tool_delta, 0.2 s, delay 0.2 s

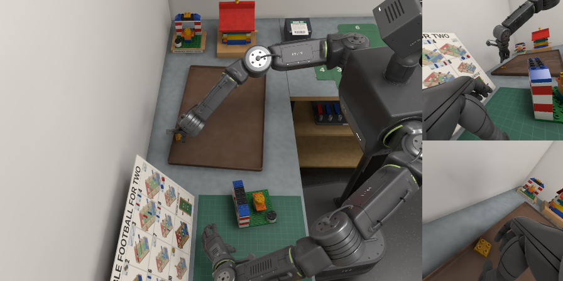R -165 1043 830, -20 98 -4, -19 0 98, 22, tips 13 15 90, 13 64 91, 5 36 63, -8 33 56, -18 33 50. L -10 1028 407, 20 81 55, 66 30 -69, 81, tips 13 10 103, 18 -89 104, 3 -90 105, -11 -90 102, -24 -88 86. Base. Camera 1093, -4 79 61, 100 5 0

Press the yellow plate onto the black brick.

R506513509499501502501t500500500i500500500m500500500r500500500l500500500 L500500500t500500500i500500500 B500500500
